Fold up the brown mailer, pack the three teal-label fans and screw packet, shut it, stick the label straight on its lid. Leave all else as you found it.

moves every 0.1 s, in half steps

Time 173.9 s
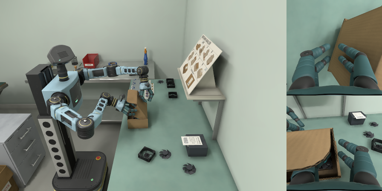C530 R480690527590543496495503400019t518483631i519518631m481517631r481483631e416669453 L503688558513592462405500468018t519517631i519483631m481483631r481519632e432653619

R457466468490464528500 Lr500499500
R469466442490454543500 Lr500499500
R476456427491442549500 Lr500499500
R473442434491430544500
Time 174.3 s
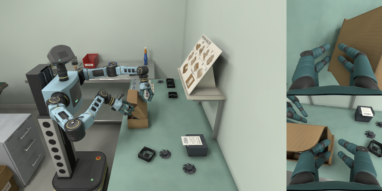C530 R474686519578561513518498402019t518483631i519518631m481517631r481483631e405662441 L503688558513591462405500468018t519517631i519483631m481483631r481518631e432653619

R463422462495422532500
R455410496496420519500
R452414539495438518500 L497500502
R457432581488466522500e568454549 L493504504
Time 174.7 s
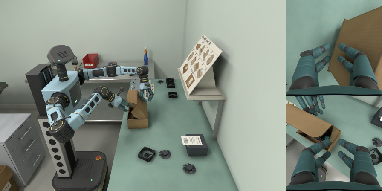C530 R467674516557572538556500417019t518483631i519518631m481517631r481483631e396656434 L502688558513592462405500468018t519517631i519483631m481483631r481517631e432653619

R465458614481492529500 L493508507
R470482630478508531500 L489514509500498500500
R473504633480516528500 L489516512r500501499
R472526629482518524500 L486516512499496498500
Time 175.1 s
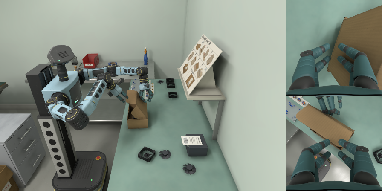C530 R462669535544585531557500418019t518483631i519518631m481517631r481483631e413647450 L502690559513592462405500468018t519517631i519483631m481483631r481516631e432654621

R475538615486516519500 L487514509
R481540594490512514500 L488512508
R486542566494508509500 L492510506
R488552537 L495506503r500501501
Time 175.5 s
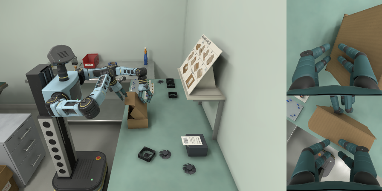C530 R459676552537590521550499414019t518483631i519518631m481517631r481483631e423644467 L500692560514591462406500466018t519517631i519483631m481483631r481517630e431656625

R495558515502502499500 L498504501
R502558503506500494500 Lr500501501
R513550498508500487500i500499500 Lr500502501
R521544498511500483500
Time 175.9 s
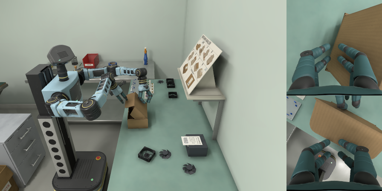C530 R459685553540589522550500413018t518483631i519518631m481517631r481483631e424649467 L500693560514591462406500467018t519517631i519483631m481483631r481516631e431656625

R523538499513500480500i500499501
R524536501513498480500 L496500501
R522532500511498481500i500501501 L496502501
R517528501509500485500i500503501e492514481 L496502501r500503501
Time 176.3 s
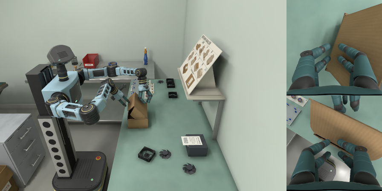C530 R463691553549582528550500413015t518483631i519514630m481517631r481483631e423653463 L500693560514591462406500467018t519517631i519483631m481483631r481516631e431656625

R514522500507500486500e494512487 L496502501
R512520500507500488500i500504502 L496502501
R507522500505500489500i500505502 L493504500r500504501
R500528500504500492500 L488508500
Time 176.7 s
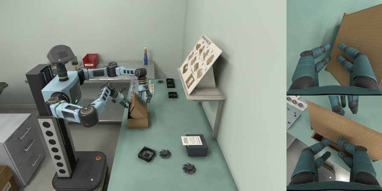C530 R465694553555577532550500413015t518483631i519514630m481517631r481483631e422655461 L500693560514591462406500466018t519517631i519483631m481483631r481516631e431656626

R494532502503500493500i500506502 L484510501r500505501
R491536501504500495500i500507502 L479512502
R488538500502500496500i500507502 L479514502r500507502
R488538500i500507502 L482516502
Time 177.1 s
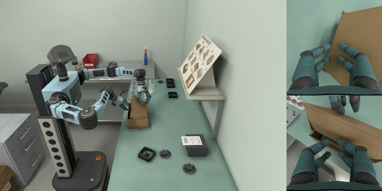C530 R464699554558575533550500413016t518483631i519515631m481517631r481483631e421658460 L497695560514591462406501466018t519517631i519483631m481483631r481514630e431657628

R488538500i500508502 L482516502r500509503
R488538500 L485516503r500510503
R490532499i500508502 L487516502r500512503
Ri500508502 Lr500513503
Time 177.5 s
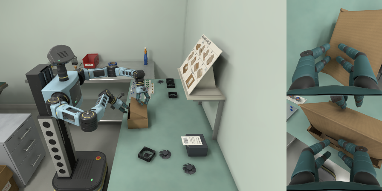C530 R462706554558574534550500413017t518483631i519516631m481517631r481483631e421662460 L496697560514591462406501466018t519517631i519483631m481483631r481513630e430659630

R497508499 Lr500514503
Lr500515504
Lr500516504
Lr500517504
L494504502r500518504
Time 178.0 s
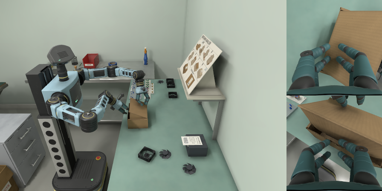C530 R462707554558574534550500414018t518483631i519518631m481517631r481483631e421662460 L495697560514591462406501467018t519517631i519483631m481483631r481513629e430659631

R499498498 L489508502r500519505
R496496498 L482512502
R484490494 L475518502r500520505
R475482488500498500500 L471522503r500522505
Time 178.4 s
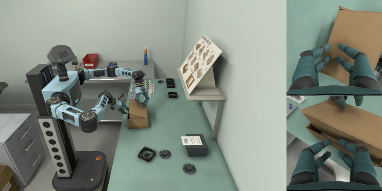C530 R461707553558574533550500413019t518483631i519519632m481517631r481483631e421662459 L494698560514591462406501466018t519517631i519483631m481483631r481513630e430659632

R477476469497488502500i500505501 L468526499r500523505
R489470447494476506500 L468526499r500523505
R502464422491460508500i500504501 L469524497r500522504
R506458403489448512500i500498499 L468518495r500513501
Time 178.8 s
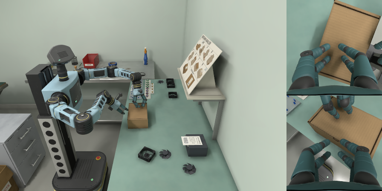C530 R459703546552577537559499419023t518483631i519522632m481517631r481483631e415659451 L489702560514591462406500467018t519517631i519483631m481483631r481529634e428661635

R509454391489442512500i500495499 L466512491r500505500
R513452386489442512500 L465510490r500501500
R525454385487448513500 L465512490r500500501
R534460384484454513500 L467514490r500499500e497502509
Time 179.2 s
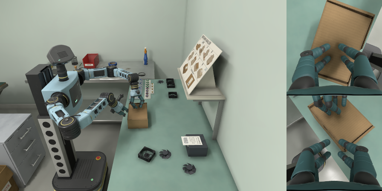C530 R461696528534583545581499442019t518483631i519518632m481517631r481483631e402656439 L484703559514591462406500466018t519517631i519483631m481482631r481525633e427662638

R541464384482460512500 L470514491r500500501e497498509
R542466386482464512500 L474514493r500501500e497502507
R537472404483470511500 Lm500506499e499502503
R529478424487478509500 L488514496m500508499r500501500
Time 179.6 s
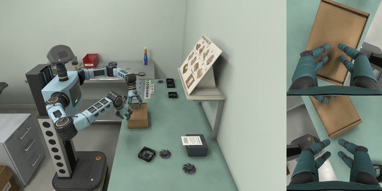C530 R467691510519588542592500460018t518483631i519518632m481517631r481483631e400655437 L481703558515591462406502467018t519517631i519483631m481476632r481521632e427661639

R517486453491486504500 Lm500510499r500500499
Lm500512498r500499499
L494514499m500514498
Lm500516498r500497500
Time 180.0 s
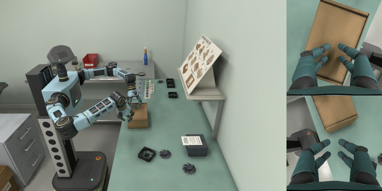C530 R469689504515590540594500465018t518483631i519518632m481517631r481483631e400655438 L480703557516591463406503467018t519517631i519483631m481475632r481520631e427661640

Lm500518497r500497500
Lm500519497
Lm500519496
hold
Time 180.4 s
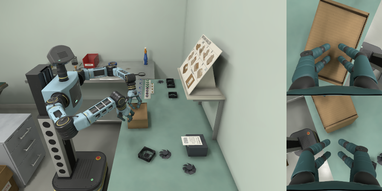C530 R469689504515590540594500465018t518483631i519518632m481517631r481483631e400654438 L480703557515591463406502467018t519517631i519483631m481485631r481517631e427661640

R501500502 Lm500511497
R503500501 Lm500504499
Lm500494502r500503502
Lm500490503r500504502
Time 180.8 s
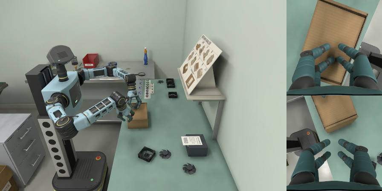C530 R470689504515590540594500465018t518483631i519518632m481517631r481483631e401654438 L480703557514592462406500467018t519517631i519483631m481494629r481514630e427661639

Lm500489502
Lm500488503r500505503
Lm500487503r500506503
R507500496501512502500t500497500i500503499m500503500r500497500 L501504502t500505500i500495500m500481503r500512503
